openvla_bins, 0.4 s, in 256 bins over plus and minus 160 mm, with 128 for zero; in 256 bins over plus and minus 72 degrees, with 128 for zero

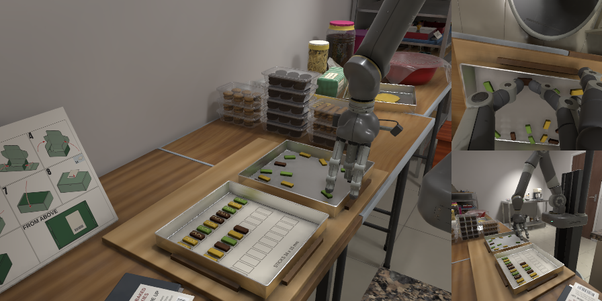R 334 57 1140, 1 90 44, -50 38 -78, 8, tips 0 -18 175, 30 98 175, 0 13 177, -30 98 175. Camera 608, -1 -90 -43

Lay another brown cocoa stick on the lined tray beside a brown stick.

86 116 95 127 152 141 0 128 128 128 128 128 128 128 128 128 128 128 128
